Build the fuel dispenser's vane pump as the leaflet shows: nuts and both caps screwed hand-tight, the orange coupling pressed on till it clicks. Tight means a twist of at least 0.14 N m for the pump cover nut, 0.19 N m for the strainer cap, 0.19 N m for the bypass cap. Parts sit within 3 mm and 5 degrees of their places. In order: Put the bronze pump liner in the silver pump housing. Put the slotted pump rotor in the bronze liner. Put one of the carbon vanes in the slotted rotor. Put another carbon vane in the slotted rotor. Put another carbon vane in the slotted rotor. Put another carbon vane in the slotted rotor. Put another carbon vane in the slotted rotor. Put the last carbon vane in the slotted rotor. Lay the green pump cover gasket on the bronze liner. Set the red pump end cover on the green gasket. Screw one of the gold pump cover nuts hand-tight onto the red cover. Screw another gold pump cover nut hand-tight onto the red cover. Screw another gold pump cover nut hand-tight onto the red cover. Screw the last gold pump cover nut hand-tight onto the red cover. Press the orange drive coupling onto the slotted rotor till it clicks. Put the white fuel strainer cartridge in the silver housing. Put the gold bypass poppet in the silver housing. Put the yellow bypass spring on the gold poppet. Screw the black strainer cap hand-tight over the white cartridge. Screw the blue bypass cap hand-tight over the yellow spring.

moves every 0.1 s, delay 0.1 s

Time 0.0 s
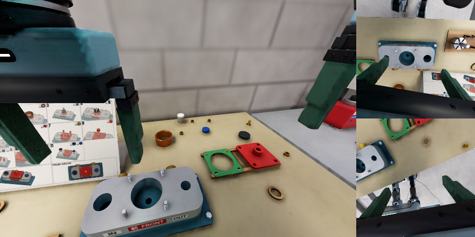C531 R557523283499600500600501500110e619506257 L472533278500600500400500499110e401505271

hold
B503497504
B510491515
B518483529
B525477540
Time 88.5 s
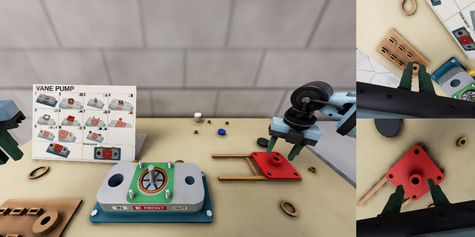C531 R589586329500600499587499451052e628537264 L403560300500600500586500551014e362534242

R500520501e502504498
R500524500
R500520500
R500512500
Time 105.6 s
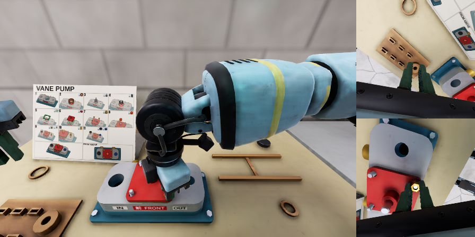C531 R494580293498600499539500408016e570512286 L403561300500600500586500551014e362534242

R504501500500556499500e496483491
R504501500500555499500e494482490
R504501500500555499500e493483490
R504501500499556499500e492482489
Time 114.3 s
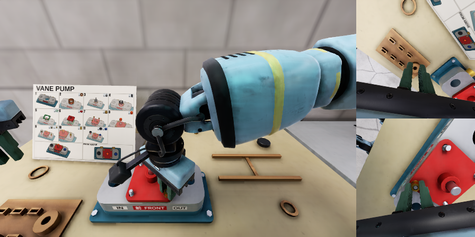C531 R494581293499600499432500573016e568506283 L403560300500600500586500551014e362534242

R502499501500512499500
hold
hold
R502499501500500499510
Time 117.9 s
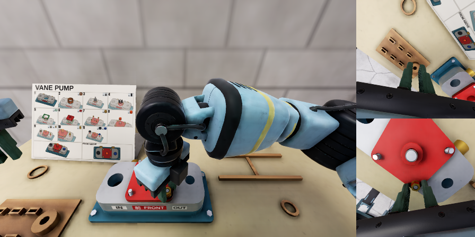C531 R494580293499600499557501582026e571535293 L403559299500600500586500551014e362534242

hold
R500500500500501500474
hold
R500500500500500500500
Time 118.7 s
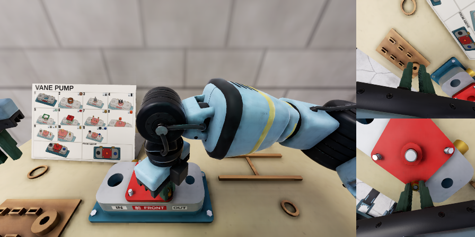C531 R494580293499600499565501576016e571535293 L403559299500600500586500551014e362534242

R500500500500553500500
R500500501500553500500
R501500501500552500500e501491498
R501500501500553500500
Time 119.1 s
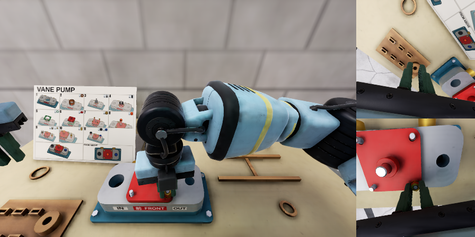C531 R494581293499600499600501507016e571534293 L403561300500600500586500551014e362534242

R501500501500553500500
R501500501500553500500e502488497
R501500501500553500500
R501500501500553500500
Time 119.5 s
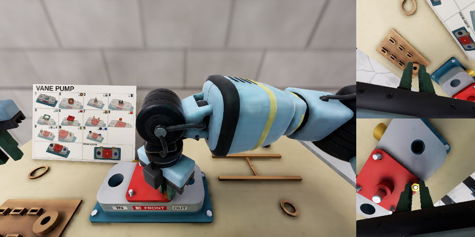C531 R494580293499600499574500433016e571529292 L403560300500600500586500551014e362534242

R502500501500553500500
R502500501500553500500
R502500501500553500500e501487496
R502500501500553499500
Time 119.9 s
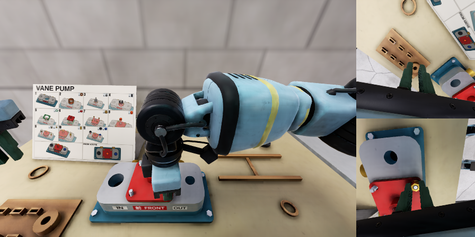C531 R494580293499600499503499400016e572525291 L403560300500600500586500551014e362534242

R502500500500553499500
R502500500500553499500e499486495
R502500500500553499500
R502499500500552500500
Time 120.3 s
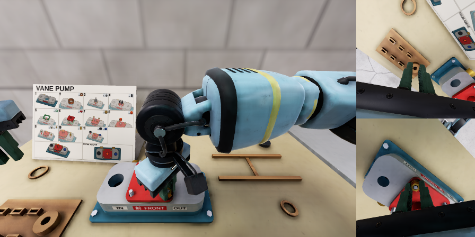C531 R494580293499600499430499429016e571519289 L403560300500600500586500551014e362534242

R502499500500552500500
R502499500500553499500e497483493
R502499500499553499500
R502499500499553500500
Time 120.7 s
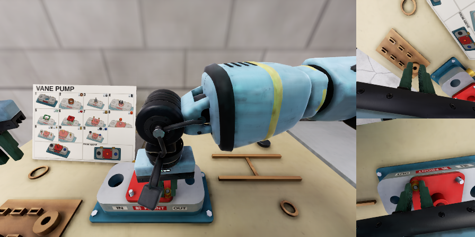C531 R494581293499600500400499501016e570514287 L403560300500600500586500551014e362534242

R502499501500553500500
R502499501500553499500e495482490
R502499501500553499500
R502499501500543499500
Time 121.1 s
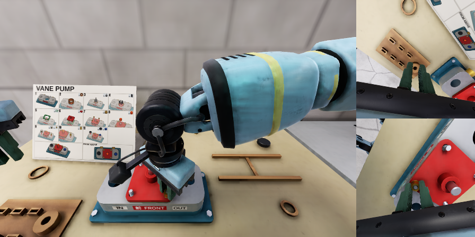C531 R494581293499600499432500573016e569507283 L403560300500600500586500551014e362534242

R502499501500522499500
hold
hold
R502499501500500499510
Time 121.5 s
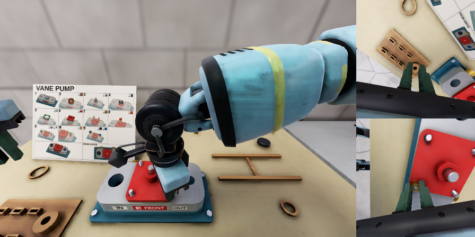C531 R494581293499600499456500590016e568504281 L403560300500600500586500551014e362534242

hold
hold
hold
R500500500500497500500
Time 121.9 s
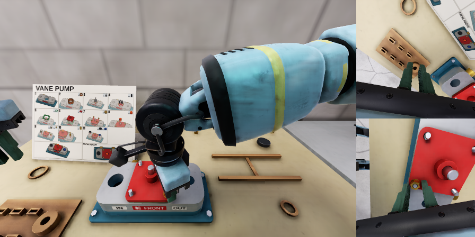C531 R494580293499600499456501590026e567504281 L403560300500600500586500551014e362534242

R499500500500480500500e505513508
R500500499500461500500
R500501500500452500500
R500500500500450500500
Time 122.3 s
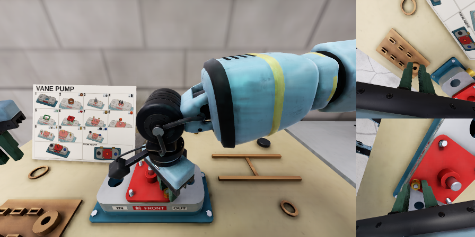C531 R495580293499600499425500566026e569508284 L403560300500600500586500551014e362534242

R500500500500450500500
R500500500500450500500
R499500500500451500500
R499500500500451500500
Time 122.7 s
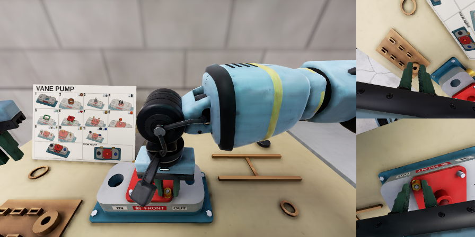C531 R494580293499600499400499495026e571515287 L403560300500600500586500551014e362534242

R500501500500451500500
R500501500500450500500
R500500499500449500500
R500500500500450500500e500509503
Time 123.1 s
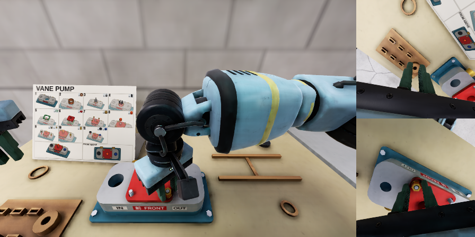C531 R494581293500600499430499428026e571521290 L403560300500600500586500551014e362534242

R500500500500450500500
R499500500500450500500
R500500499500450500500
R500500500500450500500e502501500
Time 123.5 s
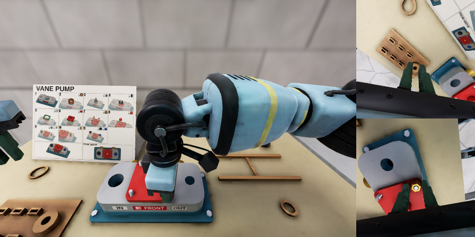C531 R494581293500600499499499400026e571526291 L403560300500600500586500551014e362534242

R500500500500450500500
R500500500500450500500
R500500500500450500500
R500500500500450500500e500507502
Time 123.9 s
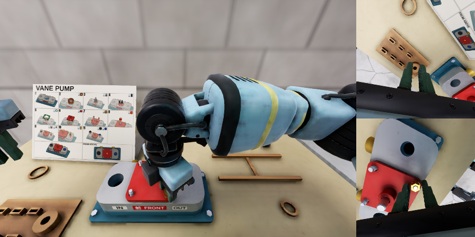C531 R495580293499600499568500427026e572528292 L403560300500600500586500551014e362534242

R499500500500450500500
R499500500500452500500
R500501499500470500500
R500500500500489500500
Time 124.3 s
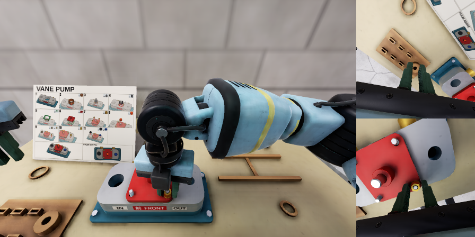C531 R494581293499600499599501490026e571532293 L403561300500600500586500551014e362534242

hold
R500500500500500500474
hold
hold
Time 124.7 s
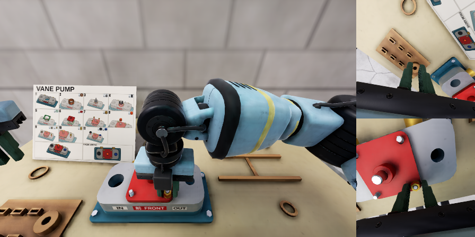C531 R494581293499600499600501494019e571533293 L403561300500600500586500551014e362534242

hold
R501500500500503499500
R501500500500521499500
R501500500500542500500e500491498
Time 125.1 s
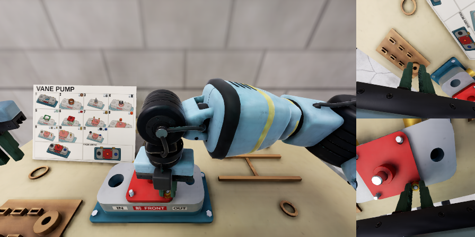C531 R494581293499600499599501488016e571533293 L403561300500600500586500551014e362534242

R501500500500551500500
R501500500500554500500
R501500500500554500500e500488497
R501500500500554500500
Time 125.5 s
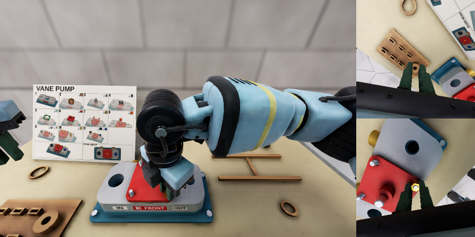C531 R494581293499600499563500422016e571529292 L403560300500600500586500551014e362534242

R501500500500554500500
R501500500500555500500e500487496
R501500500500554500500
R501500500500554500500
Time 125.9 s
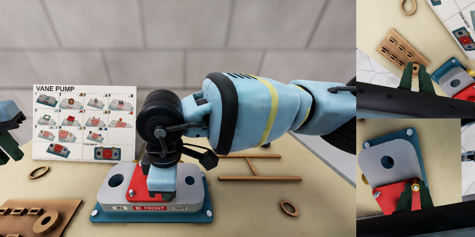C531 R494581293499600499487499401016e571524290 L403561300500600500586500551014e362534242

R502500501500554500500
R502500501500554500500e499486495
R502500501500555500500
R502500501500554500500
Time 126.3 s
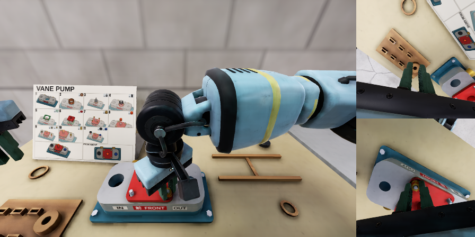C531 R494581293499600499418499442016e571519289 L403561300500600500586500551014e362534242

R502499501500553500500e498484493
R502499501500554500500
R502499501500555499500
R502499501500552499500
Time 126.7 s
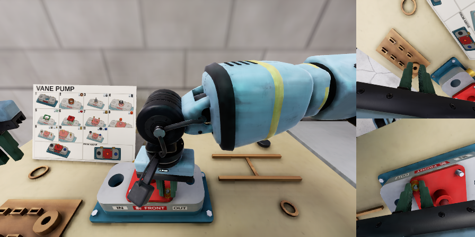C531 R494581293499600499402499519016e570513286 L403560300500600500586500551014e362534242

R502499501500535500500
R502499500500515500500
hold
hold
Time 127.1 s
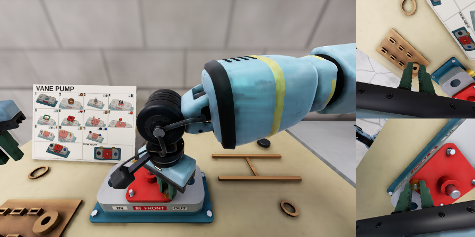C531 R494581293499600500417499556018e570509284 L403560300500600500586500551014e362534242

R501499500500501499510
R501499500500500499508
hold
hold
